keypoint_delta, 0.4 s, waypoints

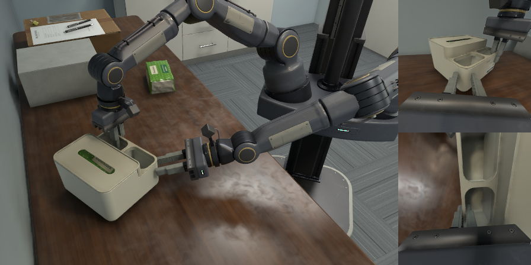R -221 606 718, -1 100 -1, -59 -1 -81, 6. L -94 609 624, -97 22 -9, -10 -1 100, 29. Camera 685, 1 62 78, 100 -1 0

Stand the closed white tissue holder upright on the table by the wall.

R494517493501499500508500506 L494517502499499492499498501
